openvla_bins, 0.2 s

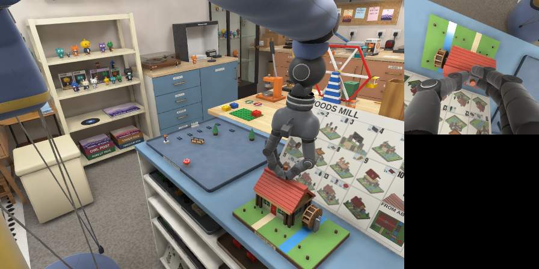R 221 93 677, -3 89 45, -78 -30 55, 8, tips 0 -16 176, 15 8 175, -15 20 179. Camera 544, -7 -90 -43

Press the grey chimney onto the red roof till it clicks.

128 125 126 128 128 128 1 128 126 128 128 128 128 128 129 128
